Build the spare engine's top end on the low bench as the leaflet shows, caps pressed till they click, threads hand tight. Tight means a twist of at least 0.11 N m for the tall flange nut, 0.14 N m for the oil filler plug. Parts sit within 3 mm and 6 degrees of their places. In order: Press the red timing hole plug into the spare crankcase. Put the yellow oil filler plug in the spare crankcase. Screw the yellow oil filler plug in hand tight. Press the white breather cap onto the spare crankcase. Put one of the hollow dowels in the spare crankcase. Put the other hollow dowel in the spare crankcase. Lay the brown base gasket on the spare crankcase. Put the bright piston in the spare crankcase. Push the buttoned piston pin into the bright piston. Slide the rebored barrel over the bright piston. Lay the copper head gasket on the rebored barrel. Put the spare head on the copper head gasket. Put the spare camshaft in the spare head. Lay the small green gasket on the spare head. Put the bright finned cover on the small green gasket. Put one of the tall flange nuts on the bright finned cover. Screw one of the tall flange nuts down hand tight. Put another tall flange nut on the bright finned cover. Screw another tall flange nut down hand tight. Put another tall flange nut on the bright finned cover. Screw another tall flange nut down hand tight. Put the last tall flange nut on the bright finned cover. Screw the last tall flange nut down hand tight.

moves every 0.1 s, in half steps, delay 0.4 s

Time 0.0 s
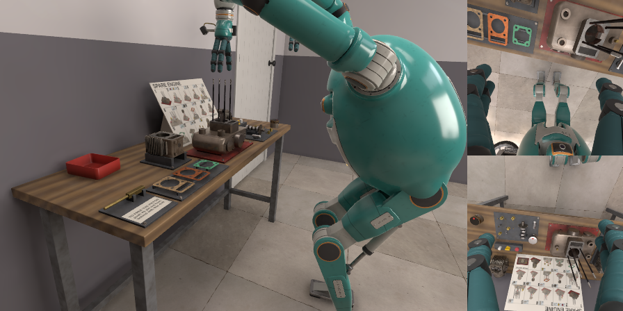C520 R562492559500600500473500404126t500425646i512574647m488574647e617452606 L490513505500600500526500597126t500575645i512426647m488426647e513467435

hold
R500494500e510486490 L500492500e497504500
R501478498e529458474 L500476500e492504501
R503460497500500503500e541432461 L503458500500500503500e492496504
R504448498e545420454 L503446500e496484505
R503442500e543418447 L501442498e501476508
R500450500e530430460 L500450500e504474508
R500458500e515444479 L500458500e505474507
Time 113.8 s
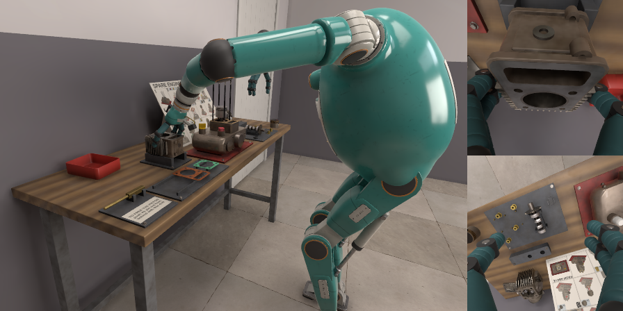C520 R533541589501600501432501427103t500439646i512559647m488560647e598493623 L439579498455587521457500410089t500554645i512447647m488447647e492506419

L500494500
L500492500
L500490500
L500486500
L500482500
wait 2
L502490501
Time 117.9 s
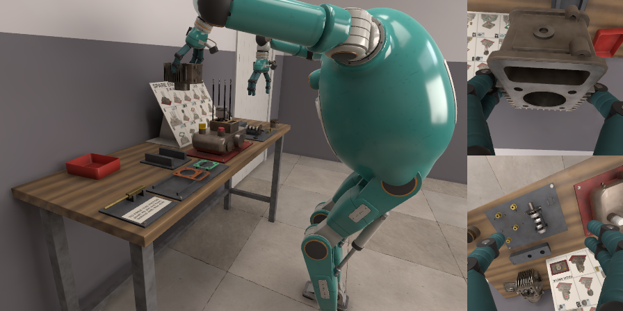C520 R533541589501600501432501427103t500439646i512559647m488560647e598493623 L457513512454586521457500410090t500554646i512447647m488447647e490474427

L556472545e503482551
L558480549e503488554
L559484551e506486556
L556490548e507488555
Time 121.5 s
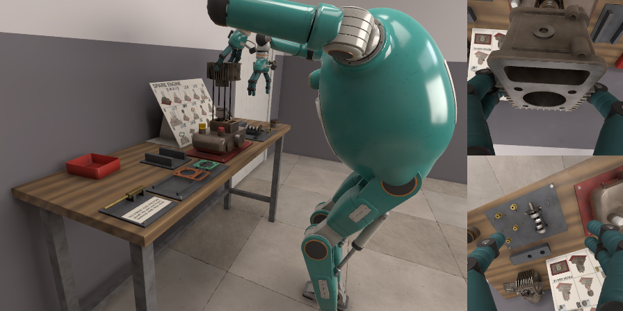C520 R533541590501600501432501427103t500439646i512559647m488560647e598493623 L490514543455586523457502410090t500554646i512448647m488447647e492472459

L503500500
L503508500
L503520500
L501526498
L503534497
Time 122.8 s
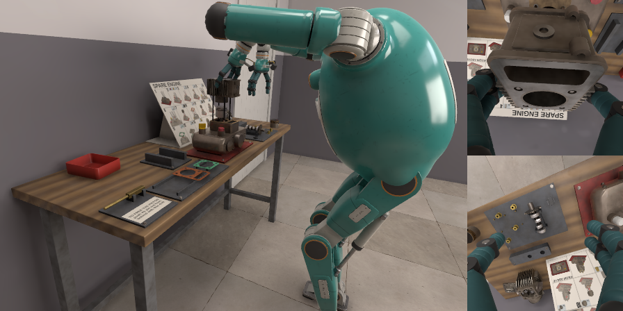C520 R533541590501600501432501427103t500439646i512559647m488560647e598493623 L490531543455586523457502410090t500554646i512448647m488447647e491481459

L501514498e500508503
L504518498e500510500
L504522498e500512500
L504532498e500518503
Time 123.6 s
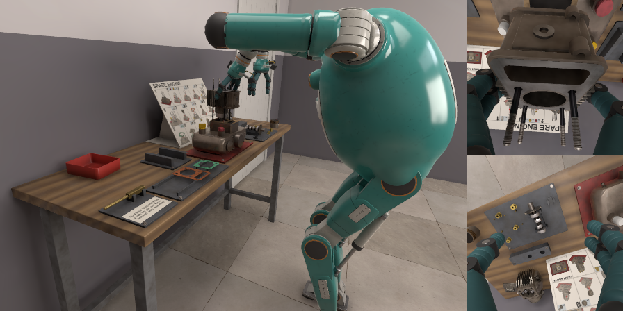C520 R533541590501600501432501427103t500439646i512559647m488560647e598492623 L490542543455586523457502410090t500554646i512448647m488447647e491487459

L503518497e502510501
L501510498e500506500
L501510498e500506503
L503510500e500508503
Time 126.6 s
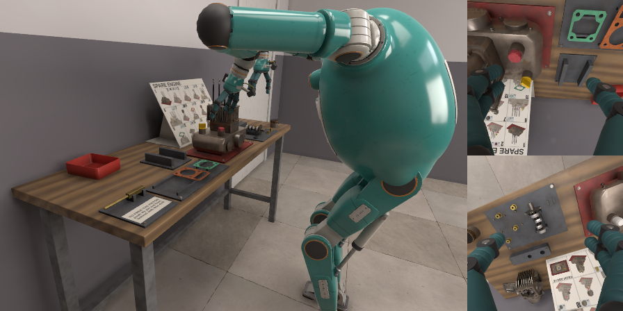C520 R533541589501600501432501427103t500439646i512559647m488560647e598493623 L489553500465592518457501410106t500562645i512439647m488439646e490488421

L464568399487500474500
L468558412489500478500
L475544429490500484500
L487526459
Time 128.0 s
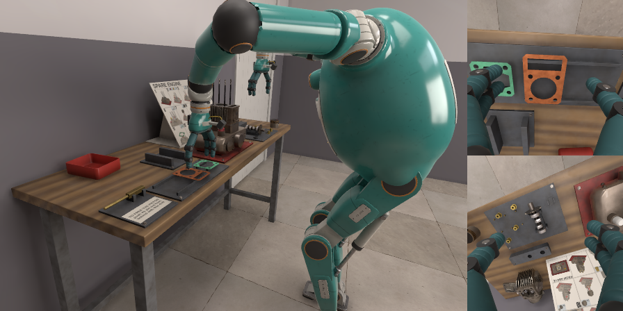C520 R533541589501600501432501427103t500439646i512559647m488560647e598493623 L476580458500600499457499410106t500562645i512439647m488439647e500490395

L502520501t500489500i500512500m500512500
L500526500i500512500m500512500
L497524500t500493500i500511500m500511500
L500526500t500495500i500505500m500505500
L500526500t500495500i500505500m500505500
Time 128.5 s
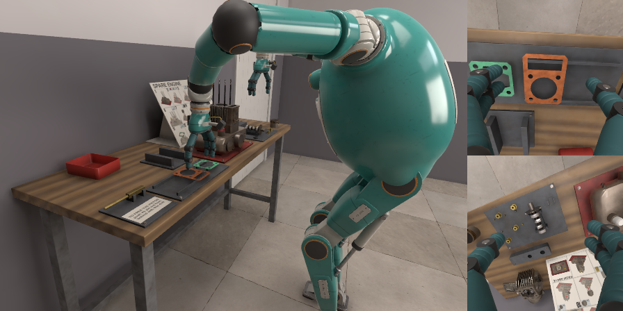C520 R533541589501600501432501427103t500439646i512559647m488560647e598493623 L476582458500600499457499410098t500559645i512443647m488443647e500491396

L500526500t500499500i500501500m500501500
L500526500t500496501i500508500m500509500
L500518500t500499500i500501500m500502500
Lt500497500i500503500m500503500
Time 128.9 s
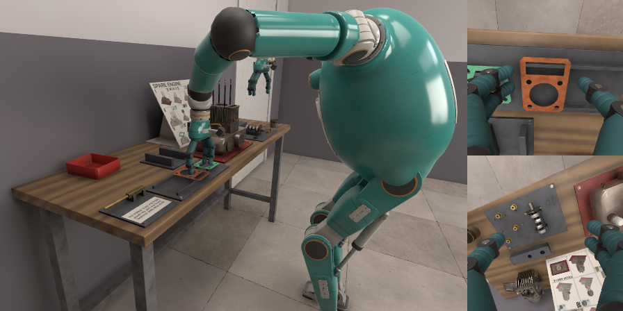C520 R533541589501600501432501427103t500439646i512559647m488560647e598493623 L476587458500600499457499410078t500549645i512455647m488454647e499494397

Lt500498500i500498500m500498500
Lt500498500m500498500
Lt500497500i500504500m500504500
Lt500496500i500505500
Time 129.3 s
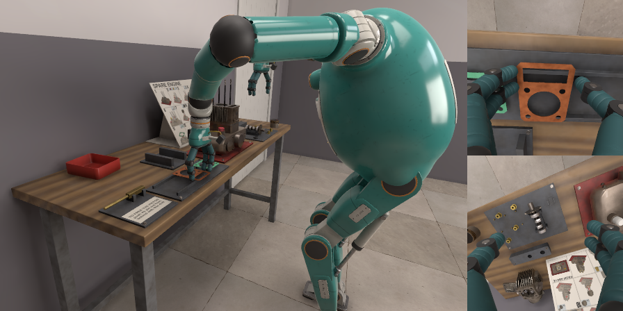C520 R533541589501600501432501427103t500439646i512559647m488560647e598493623 L476592458500600499457499410070t500547646i512459647m488459647e499496398

Lt500495500m500505500
Lt500495500i500505500m500505500
Lt500495500i500505500m500505500
Lt500495500i500501500m500505500
Lt500495500i500499500m500505500
Lt500495500m500505500
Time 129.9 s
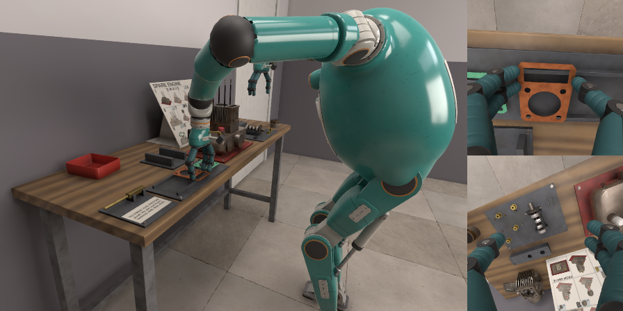C520 R533541589501600501432501427103t500439646i512559647m488560647e598493623 L476591458500600499457499410063t500542646i512461647m488461647e499496398

Lt500499500i500501500m500501500
Lt500496499i500504499m500504499
Lt500493498i500506499m500506499
hold
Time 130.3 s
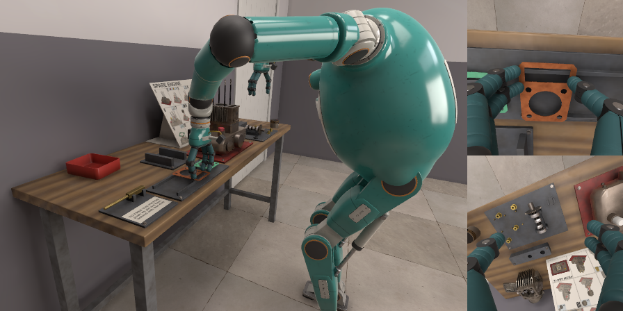C520 R533541589501600501432501427103t500439646i512559647m488560647e598493623 L476591459499600499457499410056t500536646i512461647m488465647e499496398

Lt500493499
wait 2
L500464500
L502426504e503456490
L504400524e500448497
L510396542e495458509
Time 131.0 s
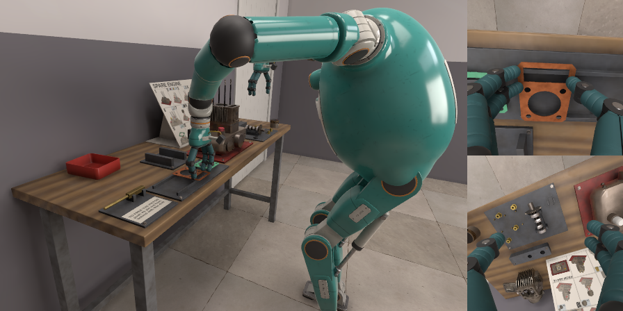C520 R533541589501600501432501427103t500439646i512559647m488560647e598493623 L476591459500600499457499410055t500535645i512462646m488464647e499496398

L515396561e487466526
L519406572
L520408580
L520406580
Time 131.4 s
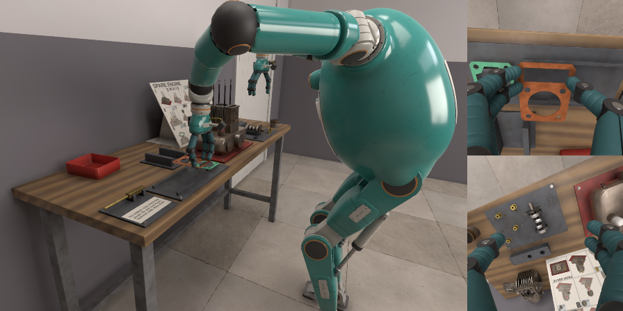C520 R533541589501600501432501427103t500439646i512559647m488560647e598493623 L476579460499600499457499410055t500535645i512463646m488464647e499489396

L520408580
L520408580
L520408580e483462571
L521410579
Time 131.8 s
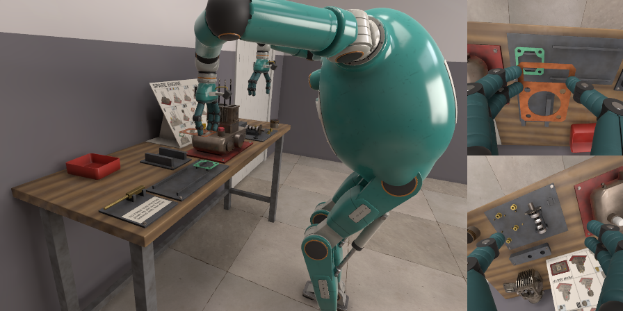C520 R533541589501600501432501427103t500439646i512559647m488560647e598493623 L480555477499600499457499410055t500535645i512463646m488464647e494482407

L522412582
L523418586
L527434597
L533454606
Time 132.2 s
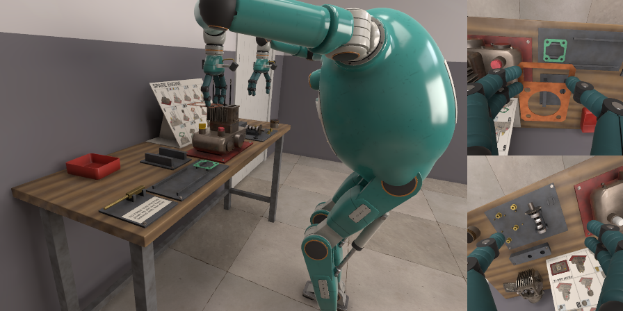C520 R533541589501600501432501427103t500439646i512559647m488560647e598492623 L484535494499600499457499410054t500535645i512463646m488464647e491474422

L537478610e512484610
L540494610e519490608
L537508594e520500593
L532516572e517508568
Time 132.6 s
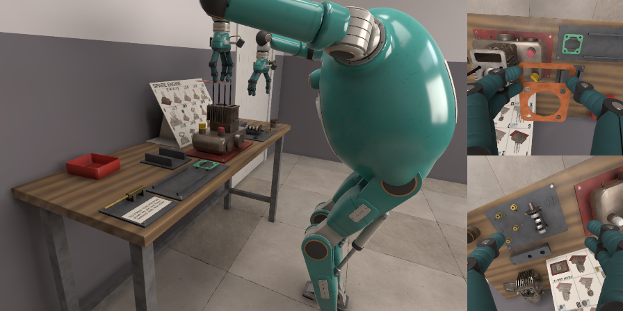C520 R533541589501600501432501427103t500439646i512559647m488560647e598492623 L489520511499600499457499410054t500535645i512463646m488464647e490470437

L517512539e511504537
hold
hold
hold
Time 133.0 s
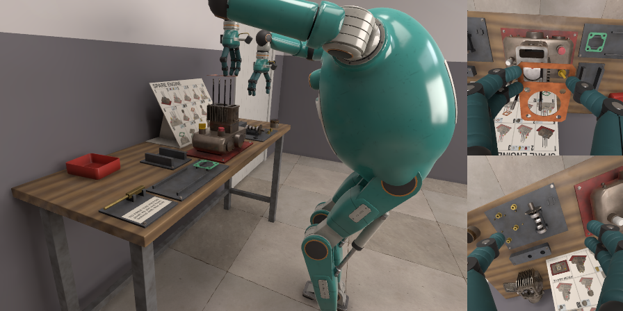C520 R533541590501600501432501427103t500439646i512559647m488560647e598493623 L497518534499600499457498410054t500535645i512463646m488464647e493468460

L500500500
hold
L500502500
L500506503
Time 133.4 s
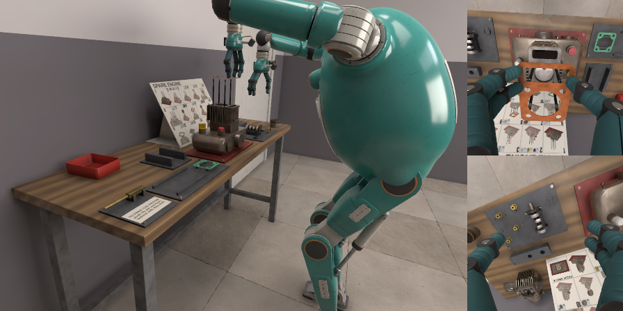C520 R533541589501600501432501427103t500439646i512559647m488560647e598492623 L499520538499600499457499410054t500535645i512463646m488464647e495469465

L500510503502500501500
L502512501
L501518498
L500524500
L500540500502500501500
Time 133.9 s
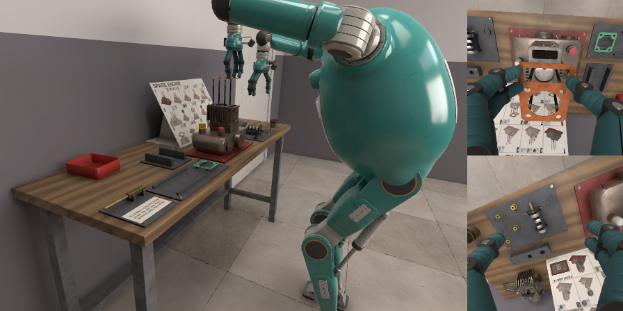C520 R533541589501600501432501427103t500439646i512559647m488560647e598492623 L499521539499600499457499410054t500535645i512463646m488464647e494469465

L500560500503500505500
L501572498504500508500
L501574498504500508500
L501564498e495526496
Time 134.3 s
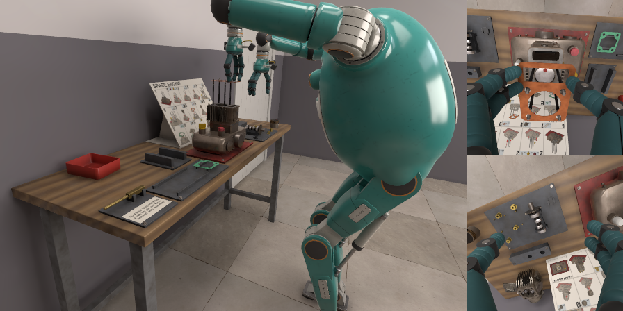C520 R533541589501600501432501427103t500439646i512559647m488560647e598492623 L499525539498600500457499410054t500535645i512463646m488464647e494472464

L503546500
L500530500502500501500
L500522500
L500516500
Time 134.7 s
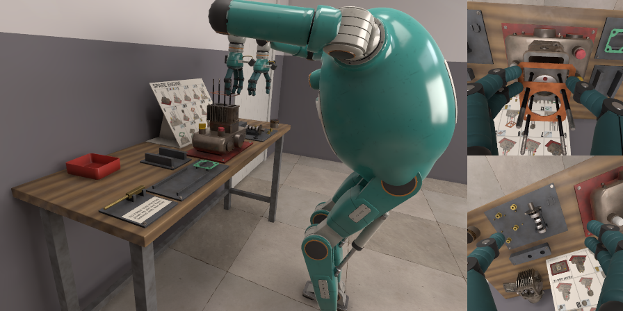C520 R533541589501600501432501427103t500439646i512559647m488560647e598492623 L499538539494600502457499410054t500535645i512463646m488464647e492478464

hold
hold
hold
Lt500497500i500502501m500504500
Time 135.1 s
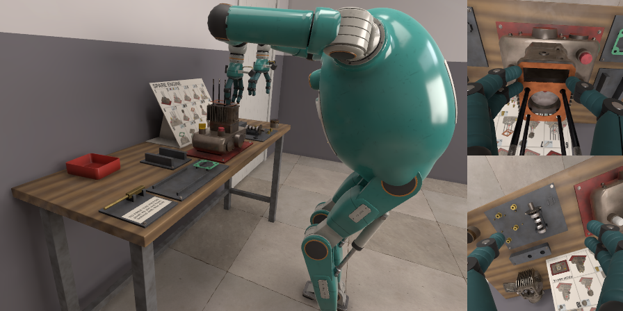C520 R533541589501600501432501427103t500439646i512559647m488560647e598493623 L499546539493600503457500410054t500535645i512463646m488464647e492482463

L500500500500498500500t500508501i500492501m500493501
Lt500521501i500481501m500481501
L500498500500498500500t500525500i500477500m500477500
Lm500482499
L500498500500498500500
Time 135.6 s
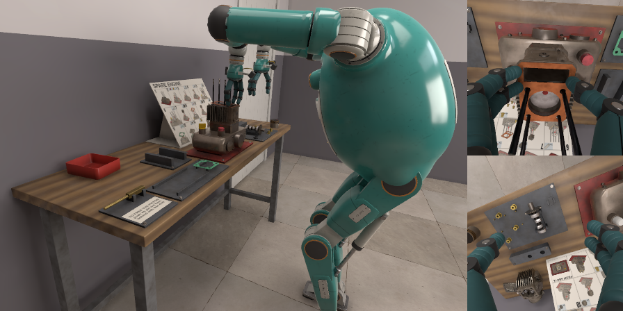C520 R533541589501600501432501427103t500439646i512559647m488560647e598493623 L500547539493600503458500409055t500536646i512463647m488464647e492482463

L500496500500500500500i500497499
L505490497500504500500
L527470483
L546454462
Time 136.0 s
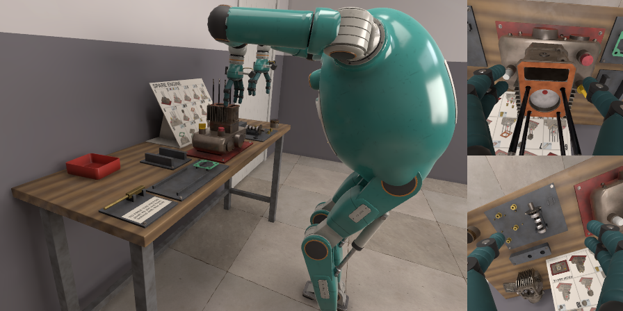C520 R533541589501600501432501427103t500439646i512559647m488560647e598493623 L500547539493600503459500409101t500560646i512441647m488441647e492482463

L528448425
L494456393500502500500e485464398
L467470376498514499500
L452484374494530498500
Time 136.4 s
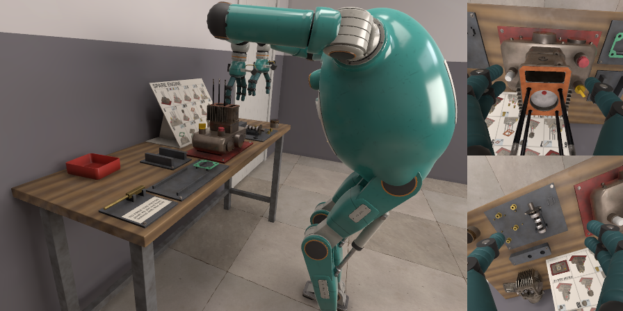C520 R533541590501600501432501427103t500439646i512559647m488560647e598493623 L503542536493600503457500410103t500560646i512440647m488440647e492480462

L442504378493554497500
L434518385493574497500
L428526388493584497500e521512391
L430528392494582495500e528502402
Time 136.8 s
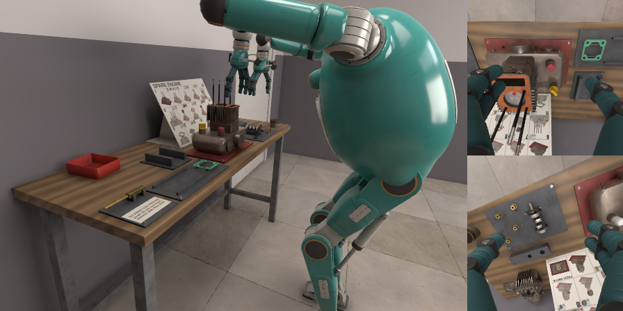C520 R533541589501600501432501427103t500439646i512559647m488560647e598493623 L500534510493600503448499415103t500560646i512440647m488440647e489474435

L439524407494572495500
L452518425495558496500
L474512459498534499500
L490504487
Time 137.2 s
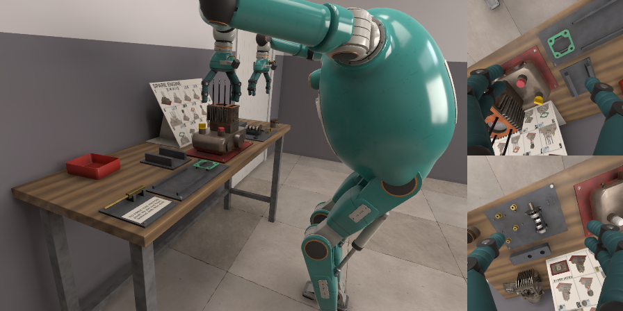C520 R533541589501600501432501427103t500439646i512559647m488560647e598493623 L486539486498600501410499457103t500561646i512440647m488440647e494476411

hold
hold
B501499501
B508495505
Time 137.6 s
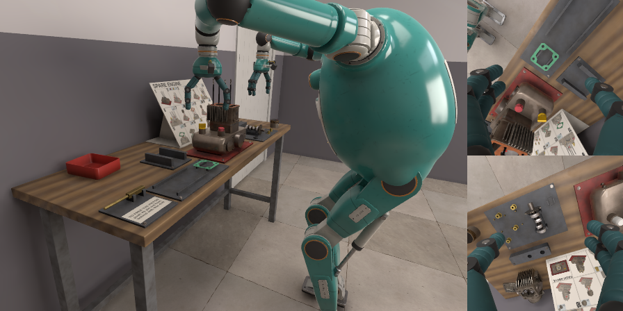C520 R533541589501600501432501427103t500439646i512559647m488560647e598493623 L479541476500600500402500483103t500561646i512440647m488440647e497476403

B520489513
B534481523
B544475529
B548473532
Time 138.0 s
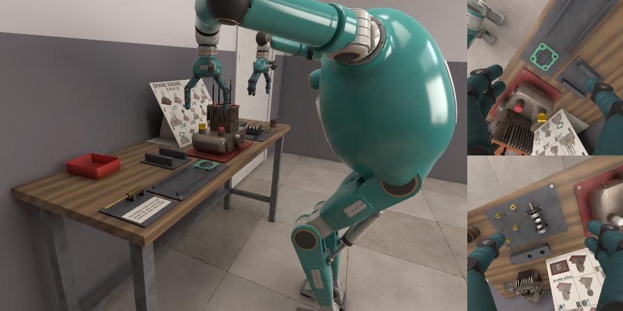C520 R533541589501600501432501427103t500439646i512559647m488560647e598493624 L479541476500600500402500482103t500561646i512440647m488440647e497476404

B545475530
B537479525
B526485517
B511493508
